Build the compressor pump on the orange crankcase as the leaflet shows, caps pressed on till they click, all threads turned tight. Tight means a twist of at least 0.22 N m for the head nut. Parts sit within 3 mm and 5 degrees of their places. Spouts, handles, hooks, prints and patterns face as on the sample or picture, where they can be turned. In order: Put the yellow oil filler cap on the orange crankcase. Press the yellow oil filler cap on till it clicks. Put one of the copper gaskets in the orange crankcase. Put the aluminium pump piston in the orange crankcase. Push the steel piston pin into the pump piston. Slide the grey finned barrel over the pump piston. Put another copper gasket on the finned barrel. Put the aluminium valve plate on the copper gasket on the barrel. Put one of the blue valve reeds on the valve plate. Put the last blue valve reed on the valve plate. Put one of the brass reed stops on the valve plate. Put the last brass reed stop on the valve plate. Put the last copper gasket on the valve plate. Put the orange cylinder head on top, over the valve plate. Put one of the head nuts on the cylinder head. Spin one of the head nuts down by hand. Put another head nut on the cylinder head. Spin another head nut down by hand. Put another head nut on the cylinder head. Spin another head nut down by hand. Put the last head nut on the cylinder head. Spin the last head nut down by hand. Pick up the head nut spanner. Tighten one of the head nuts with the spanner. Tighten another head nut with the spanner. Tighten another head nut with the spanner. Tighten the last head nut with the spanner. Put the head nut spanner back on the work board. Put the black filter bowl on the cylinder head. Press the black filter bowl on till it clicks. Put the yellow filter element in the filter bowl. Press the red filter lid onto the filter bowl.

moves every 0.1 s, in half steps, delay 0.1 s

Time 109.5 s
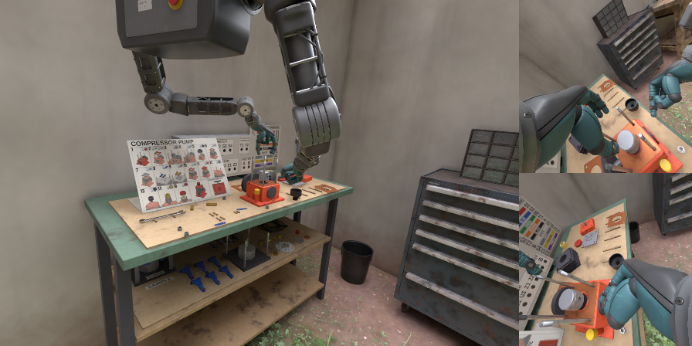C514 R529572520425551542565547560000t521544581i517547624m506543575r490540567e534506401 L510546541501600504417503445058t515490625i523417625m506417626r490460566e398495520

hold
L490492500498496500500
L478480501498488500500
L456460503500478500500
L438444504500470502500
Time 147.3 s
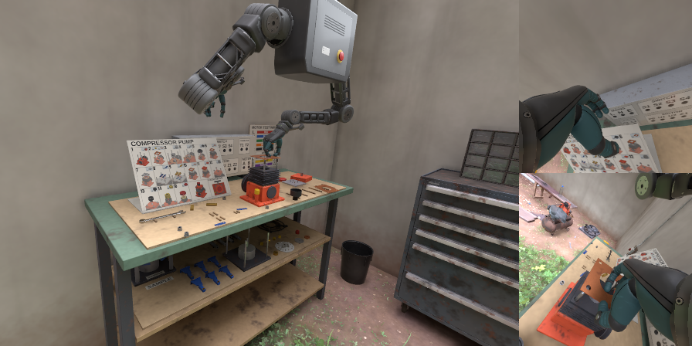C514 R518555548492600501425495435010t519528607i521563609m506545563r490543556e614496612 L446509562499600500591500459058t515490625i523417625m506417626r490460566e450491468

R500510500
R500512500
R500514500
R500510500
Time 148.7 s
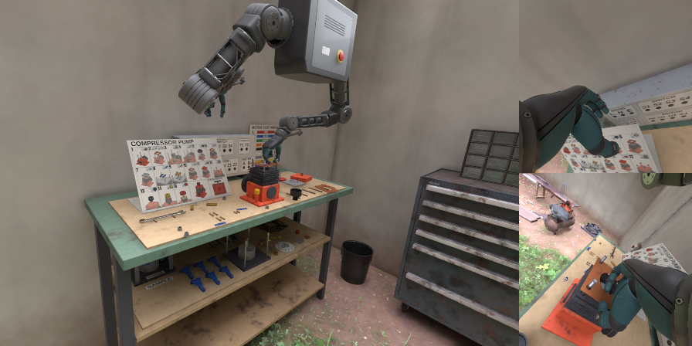C514 R518563548496600500424497435010t519528607i521563609m506545563r490543556e611497611 L446509562499600500591500459058t515490625i523417625m506417626r490460566e450491468

R500522500498500498500
R500516500
R500510500
hold
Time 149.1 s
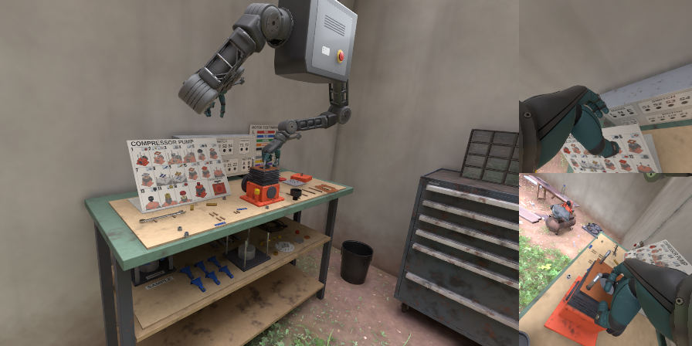C514 R518568548498600499424497435010t519528607i521563609m506545563r490543556e610498611 L446509562499600500591500459058t515490625i523417625m506417626r490460566e450491468

hold
Rt501506497i499488493
Rt500502499i499496498
Rt500499500i501501500
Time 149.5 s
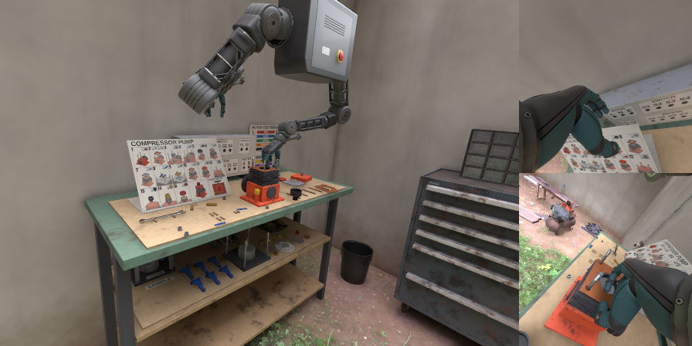C514 R518568548498600499424497435010t519528607i520563609m506545563r490543556e610498611 L446509562499600500591500459058t515490625i523417625m506417626r490460566e450491468

Rt500496500i501503500
Rt500494500i501506500
Rt499496500i499507500m500499505r500498504
Ri498504499m500500506r500499505
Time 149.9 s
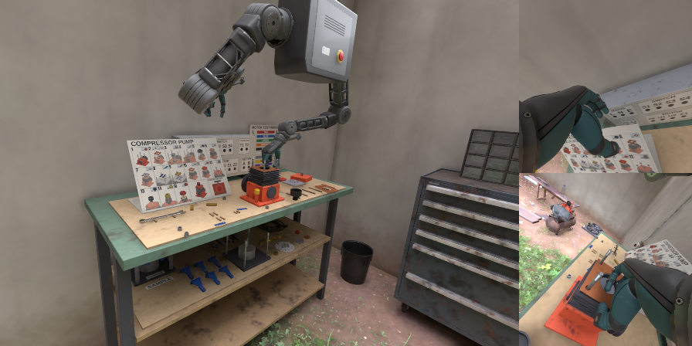C514 R518568548498600499424497435017t519523607i521567609m506544563r490543556e610498611 L446509562499600500591500459058t515490625i523417625m506417626r490460566e450491468

Rt498501499m500500506r500499505
R500498500i498500499m500500506r500499505
R500484500i498500500r500499505
R500468500m500500503r500499504
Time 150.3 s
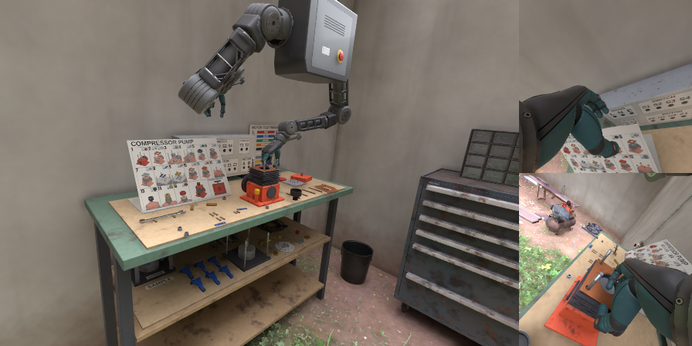C514 R518568548498600499424497435018t517524607i518570608m506544572r490541563e610498611 L446509562499600500591500459058t515490625i523417625m506417626r490460566e450491468

R500446500m500500502
R500430502
R498426502
R498434500
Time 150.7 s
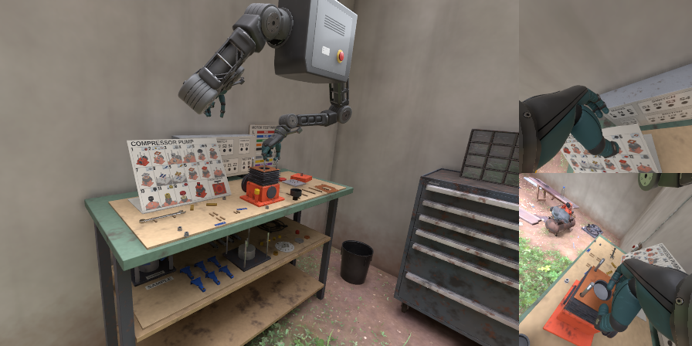C514 R518558548498600499424497435018t517524606i517570608m506544574r490540566e611497612 L446509562499600500591500459058t515490625i523417625m506417626r490460566e450491468

R500454498
R502472500
R500486500
hold
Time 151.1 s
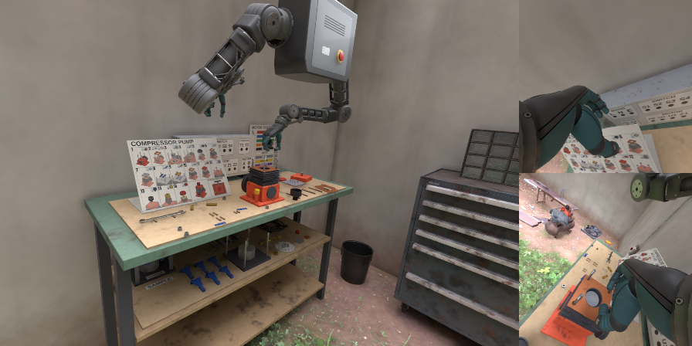C514 R518548548498600499424497435018t517524606i517570608m506544574r490540566e611496614 L446509562499600500591500459058t515490625i523417625m506417626r490460566e450491468

hold
hold
R508502512500506498500t499495500i499506500
R515502526500516498500t499493500
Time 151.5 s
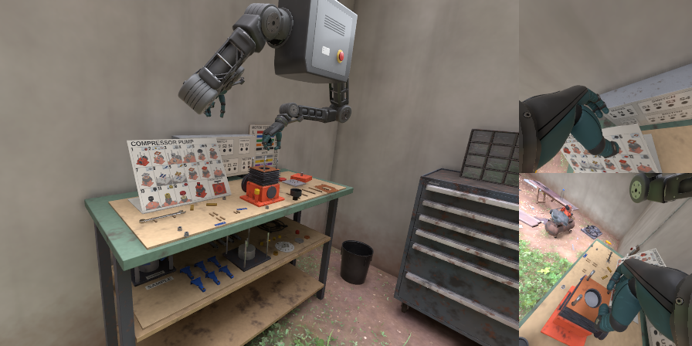C514 R518547548498600499423498436020t517523606i517571608m506544574r490540566e612496614 L446509562499600500591500459058t515490625i523417625m506417626r490460566e450491468

R531506551502532500500
R542512567502544500500
R550522579500552498500
R550534583500554498500
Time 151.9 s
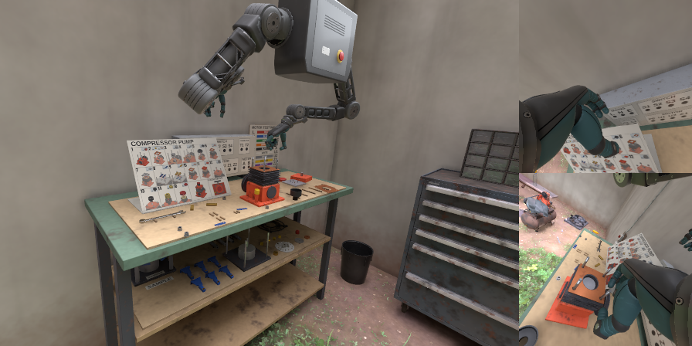C514 R524549559498600500411498455027t516517606i516576608m506544574r490540566e622491614 L446509562500600500591500459058t515490625i523417625m506417626r490460566e450491468

R548546581502554500500
R548558577502552500500
R546564577500552500500
R548564577500552498500
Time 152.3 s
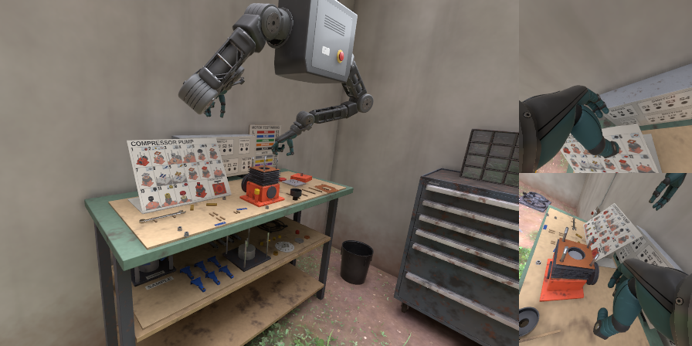C514 R535558575499600500400499491028t516517606i516576608m506544574r490540566e637481611 L446509562500600500591500459058t515490625i523417625m506417626r490460566e450491468

R548564577500552498500
R546564575502552498500
R544566577502552500500
R544566575500552500500e514512434
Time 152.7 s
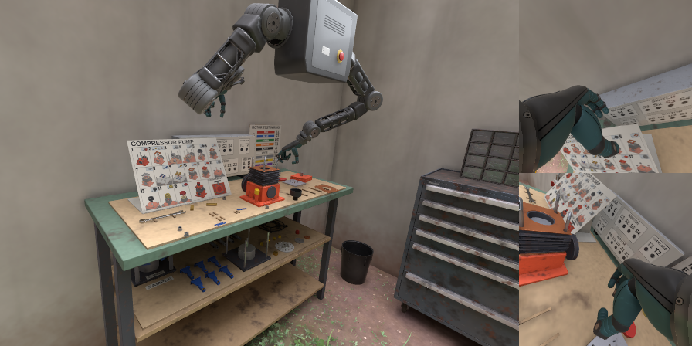C514 R545571591500600501404500527028t516517606i516576608m506544574r490540566e645478601 L446509562500600500591500459058t515490625i523417625m506417626r490460566e450491468

R546568575500552498500e506516434
R544566575500550498500e496524434
R542564567502546500500e490528436
R536558561502540500500e483528446
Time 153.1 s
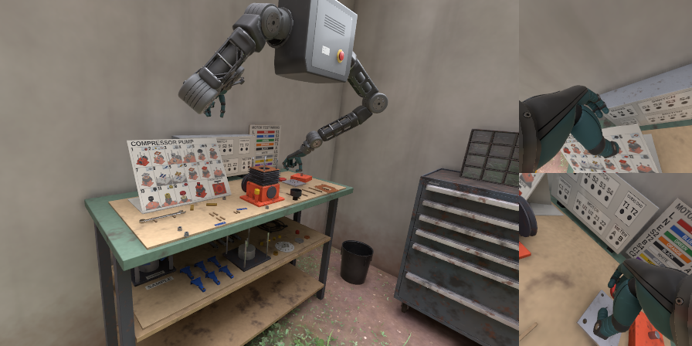C514 R554585606500600500419500559028t516517606i516576608m506544574r490540566e647481588 L446509562500600500591500459058t515490625i523417625m506417626r490460566e450491468

R527542543500530498500
R515526528500520498500
R506512514
hold
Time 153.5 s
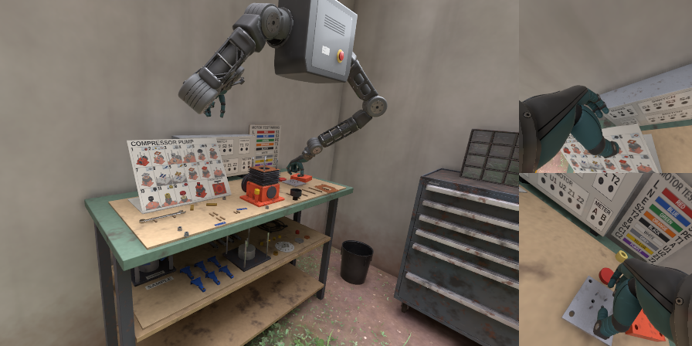C514 R560593614501600500432501574028t516517606i516576608m506544574r490540566e643486580 L446509562499600500591500459058t515490625i523417625m506417626r490460566e450491468

hold
hold
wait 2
R496510498
R490522496
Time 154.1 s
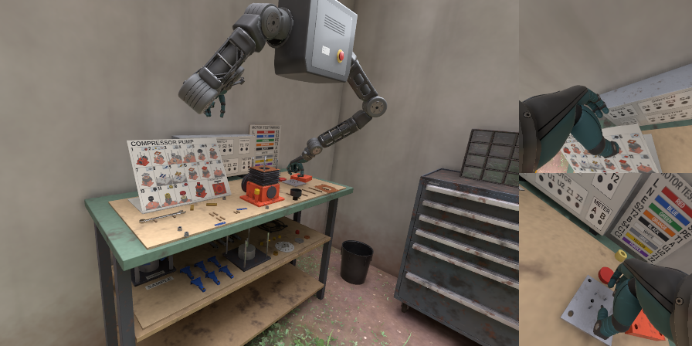C514 R559593614501600500432501573028t516517606i516576608m506544574r490540566e643486580 L446509562499600500591500459058t515490625i523417625m506417626r490460566e450491468

R486534492
R486538494
R492538496
R496532500
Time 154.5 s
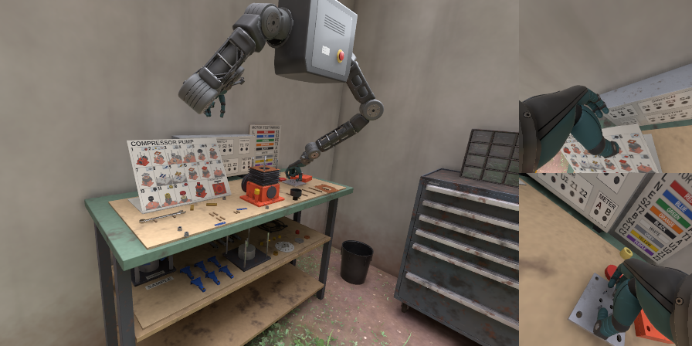C514 R557600613501600500432501573028t516517606i516576608m506544574r490540566e639491577 L446509562499600500591500459058t515490625i523417625m506417626r490460566e450491468

R502520500
hold
Ri500501500
hold
Rt501505500i501496501
hold
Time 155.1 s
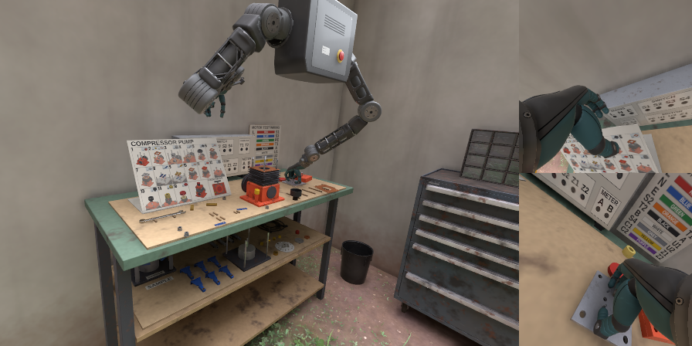C514 R557603613501600500432500573027t516518606i516576607m506544574r490540566e636493576 L446509562499600500591500459058t515490625i523417625m506417626r490460566e450491468

Ri500496501
Rt500498500i500496501
Ri500496501
Ri501496500
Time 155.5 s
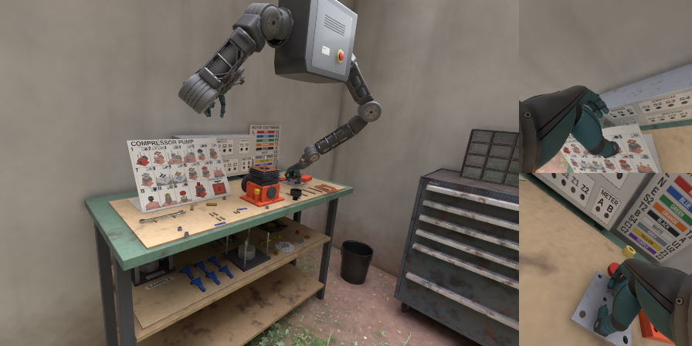C514 R557603613501600500432500573023t516520606i517572607m506544574r490540566e636493576 L446509562499600500591500459058t515490625i523417625m506417626r490460566e450491468

Ri501495500
hold
Ri500496500
Rt500505500i501496499m500500499
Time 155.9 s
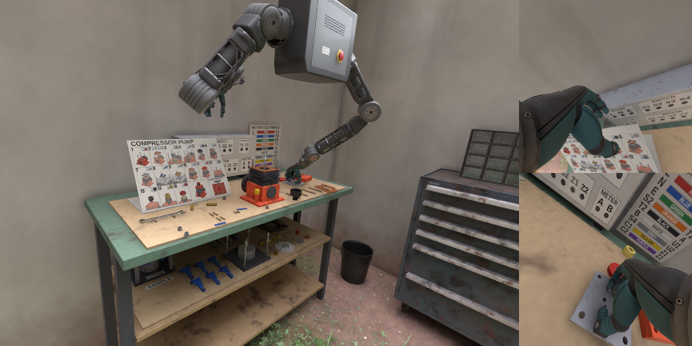C514 R557603613501600500432500573022t517518606i517567607m506544574r490540566e636493576 L446509562499600500591500459058t515490625i523417625m506417626r490460566e450491468

R502504496500500500500t501518496i503485493m500500497r500500498
Rt502529490i505476485r500500497
Rt503530487i506473481m500500497
Rt503531486i506470480m500500497r500500497
Rt504532485m500500497r500500497
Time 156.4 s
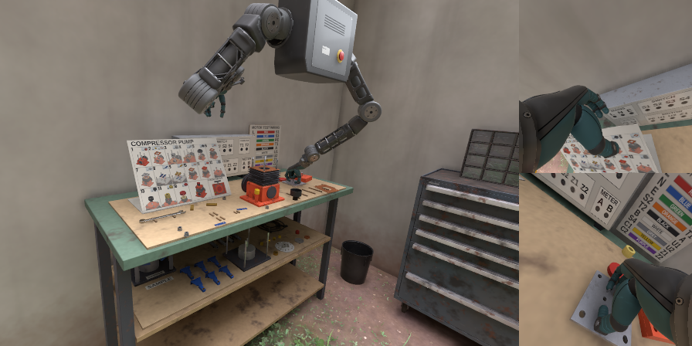C514 R557603613501600500432500573019t516522606i517567607m506544571r490540563e636493576 L446509562499600500591500459058t515490625i523417625m506417626r490460566e450491468

R500496498t504531485m500500497
R500486498m500500497r500500497
R500468500t504529485i507470480m500500497
R500454502t503524488i506473483m500500497r500501497
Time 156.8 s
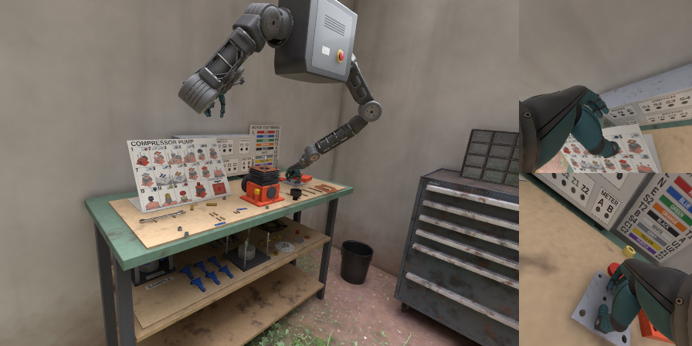C514 R557601613501600500432500573018t517523607i517568608m506544567r490541559e638491576 L446509562499600500591500459058t515490625i523417625m506417626r490460566e450491468

R500448502t501520491i505476487m500500497r500501497
R500452500t499516492i504479489m500500497e526476519
R500464500t500520491i505477487m500501498r500501498e520482517
R500478500t500523489i505474484e510490510
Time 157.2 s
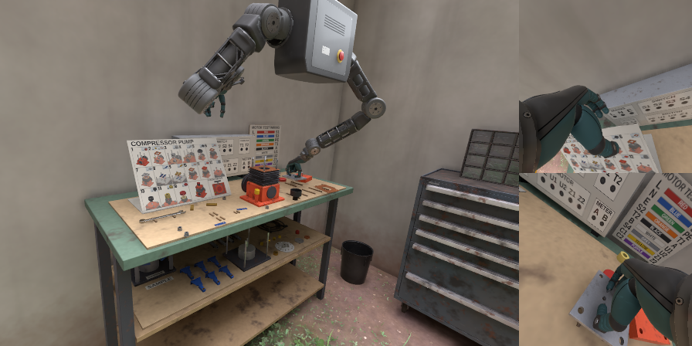C514 R557592613501600501432500573018t519523607i517568608m506544563r490542556e642488578 L446509562499600500591500459058t515490625i523417625m506417626r490460566e450491468

R498488498t501526487i506472481r500502499e504496504
Rt501529485i507470479
Rt502530484i507469478r500501500
hold
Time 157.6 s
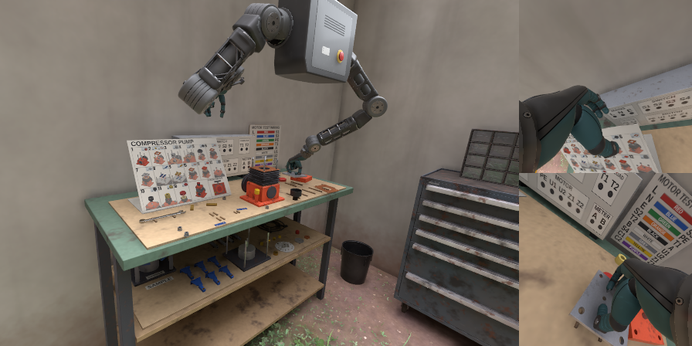C514 R557589613501600501432500573018t518523607i517568608m506545562r490543555e644486580 L446509562499600500591500459058t515490625i523417625m506417626r490460566e450491468

hold
R496494494
R490484486
R481472469
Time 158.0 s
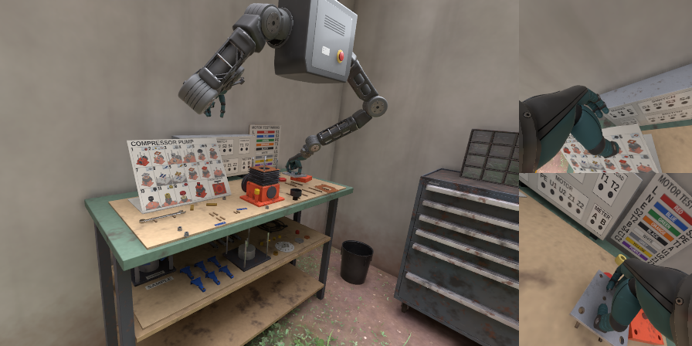C514 R556589612501600501432500573018t518523608i517568608m506545562r490544555e644486580 L446509562499600500591500459058t515490625i523417625m506417626r490460566e450491468

R473462457
R467452447502498498500
R465450445
R463450443
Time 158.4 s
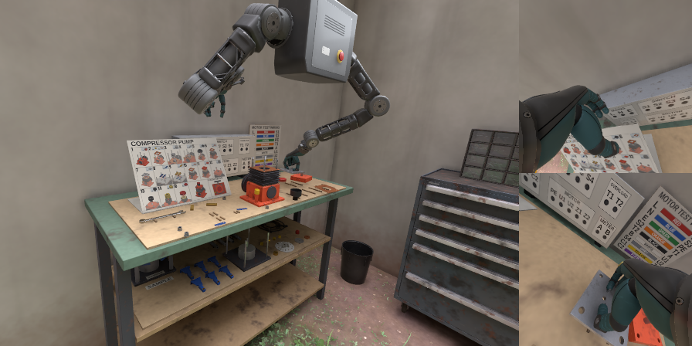C514 R551581603502600501432500573018t518524608i517569608m506545562r490544555e644486575 L446509562499600500591500459058t515490625i523417625m506417626r490460566e450491468

R463450445e495504474
R463448445500498500500
R465448445
R465448443502498498500
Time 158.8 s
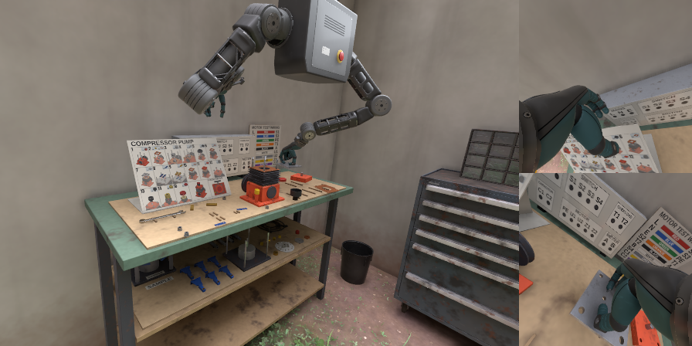C514 R542569590502600502431500572018t518524608i517569608m506545562r490544555e643487568 L446509562499600500591500459058t515490625i523417625m506417626r490460566e450491468

R463450443
R463450445
R463450445500498500500
R465448443e481508465
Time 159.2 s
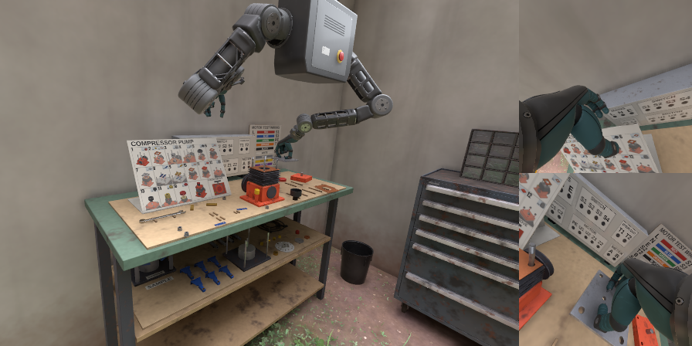C514 R536561580503600503430500572018t518524608i517569608m506545562r490544555e640488561 L446509562499600500591500459058t515490625i523417625m506417626r490460566e450491468

R465448443502498500500e477508463
R463450445502498498500t501529484i508468477e475506459
R463450443e471506455
R463452443500498500500
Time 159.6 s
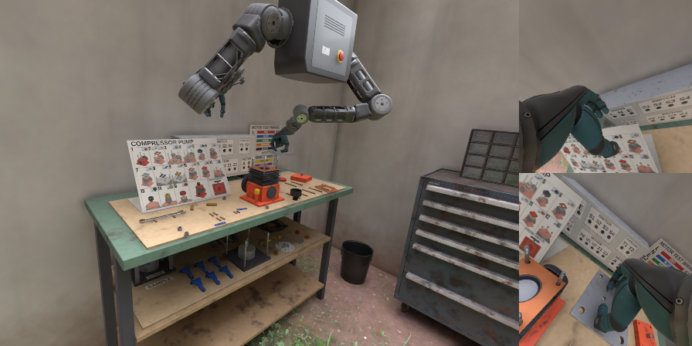C514 R528550569503600504429500571018t518524608i517569608m506545562r490544555e636489553 L446509562499600500591500459058t515490625i523417625m506417626r490460566e450491468

R463460443500498500500e467514473
R462472439e460528499
R458488437502498500500e452538515
R458504435e450530501
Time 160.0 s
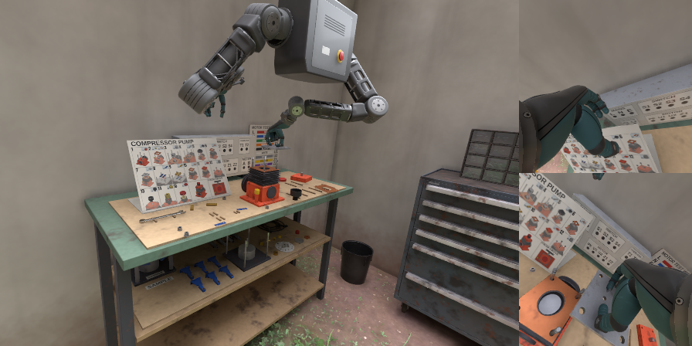C514 R521543557503600504429500570018t517524607i517569608m506545562r490544555e629492548 L446509562499600500591500459058t515490625i523417625m506417626r490460566e450491468

R458516435500498498500e451518479
R460522437
R463524443500498500500
R475520457500498500500
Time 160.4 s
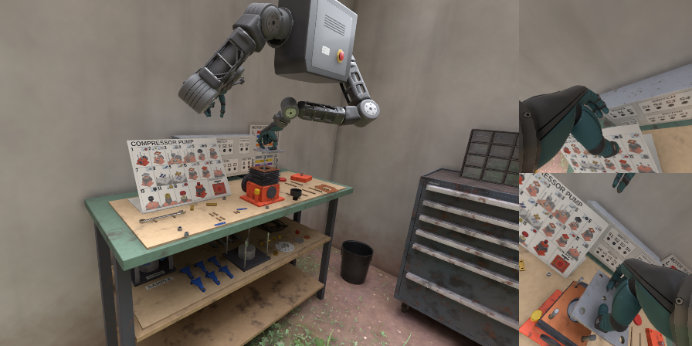C514 R512547544504600505428500569018t517524607i517569608m506545562r490544555e619497545 L446509562499600500591500459058t515490625i523417625m506417626r490460566e450491468

R483512474
R492504488
hold
hold
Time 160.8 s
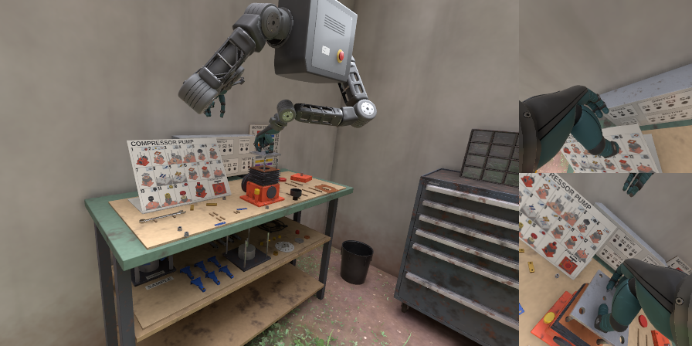C514 R509549539504600505428500569018t517524607i517569608m506545562r490544555e614497542 L446509562499600500591500459058t515490625i523417625m506417626r490460566e450491468

hold
R498506502
R500512502502502500500
R500514500
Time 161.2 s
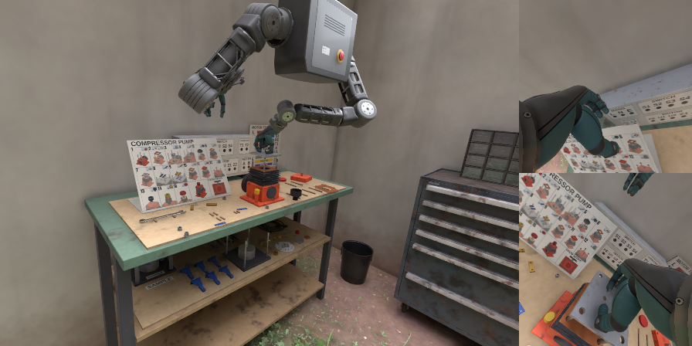C514 R509550539504600505428500569018t517524607i517569608m506545562r490544555e614497542 L446509562499600500591500459058t515490625i523417625m506417626r490460566e450491468

R500510500
R500508500
R500508500
R500508498
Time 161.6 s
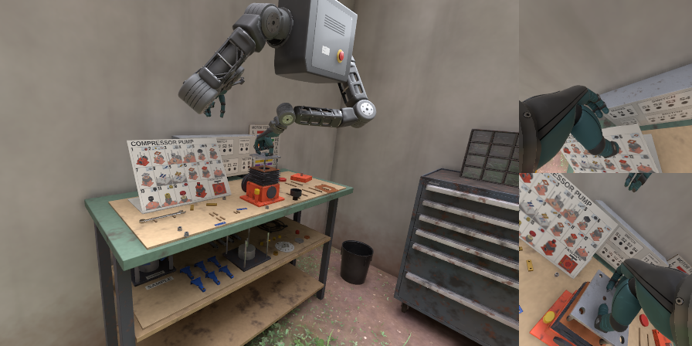C514 R509552539504600506428499570018t517524607i517569608m506545562r490544555e614498542 L446509562499600500591500459058t515490625i523417625m506417626r490460566e450491468

R500508500
R500510500
R500512500
hold
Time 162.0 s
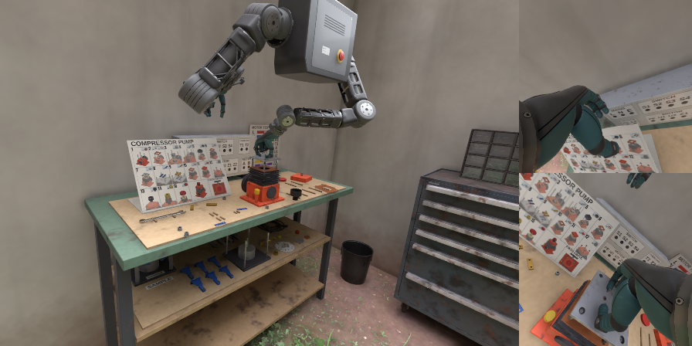C514 R509555539504600506428499570018t517524607i517569608m506545562r490544555e613498543 L446509562499600500591500459058t515490625i523417625m506417626r490460566e450491468

R500502500
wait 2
R500510500
R500522500
R500528502
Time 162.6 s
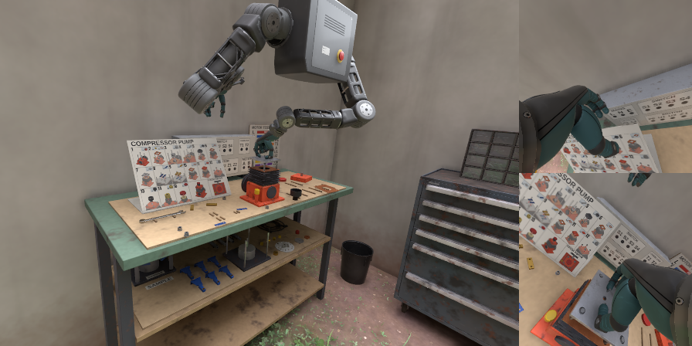C514 R509556539504600505428499569018t517524607i517569608m506545562r490544555e613498543 L446509562499600500591500459058t515490625i523417625m506417626r490460566e450491468

R500526502
R500524500
R500524500t501529484
R500522500
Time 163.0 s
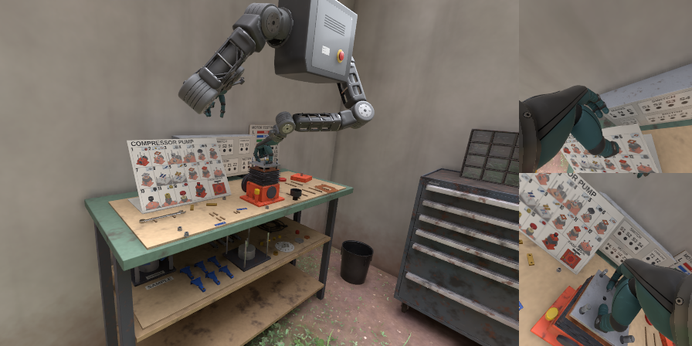C514 R509562539504600506428499569018t517524607i517569608m506545562r490544555e612499544 L446509562499600500591500459058t515490625i523417625m506417626r490460566e450491468

R498518500
hold
R500502500
hold
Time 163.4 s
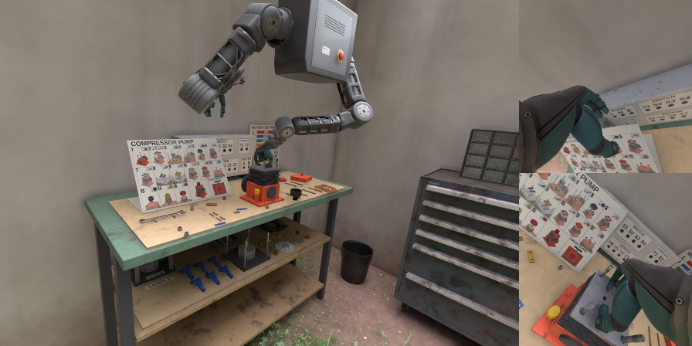C514 R509566539504600505428499570018t516524607i517569608m506545562r490544555e611500544 L446509562499600500591500459058t515490625i523417625m506417626r490460566e450491468

hold
Rt500516494i504481491
Rt501500500i500499500
Rt500498500i500502500
Rt499496500i498505500
R500502500t498494500i499507499m500499503r500499503
Rt500495499i499506499m500499507r500497506
